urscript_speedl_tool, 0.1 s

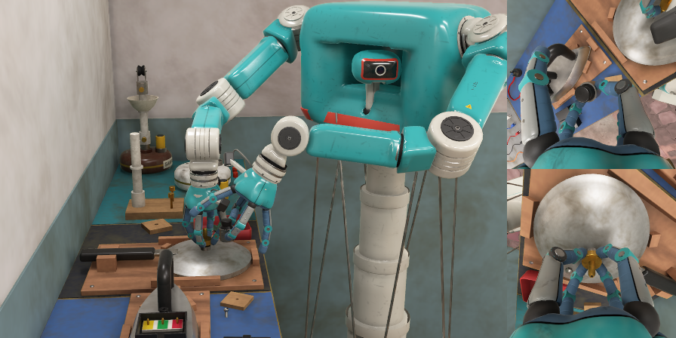R -106 551 1312, 0 100 0, -97 -1 24, 21, tips 0 -17 122, 18 0 122, 0 16 123, -16 0 122. L -47 461 1139, -53 85 -4, -10 -2 100, 21, tips 0 16 123, 75 0 122, 0 -19 122, -75 0 122. Base. Camera 617, 0 29 96, 100 0 0

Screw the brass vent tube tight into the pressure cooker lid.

speedl(in_tool([0.000, 0.000, 0.000, 0.05, -0.04, 2.03]), a=5) # right
rq_move(243) # right
set_thumb([0.000, 0.000, 0.000]) # right
set_index([0.000, 0.000, 0.000]) # right
set_middle([-0.010, 0.000, 0.000]) # right
set_ring([0.000, 0.000, 0.000]) # right
speedl(in_tool([0.000, 0.000, 0.000, 0.00, 0.00, 0.00]), a=5) # left
rq_move(241) # left
set_thumb([0.000, 0.000, 0.000]) # left
set_index([0.000, 0.000, 0.000]) # left
set_middle([0.000, 0.000, 0.000]) # left
set_ring([0.000, 0.000, 0.000]) # left
set_base([0.000, 0.000, 0.00])
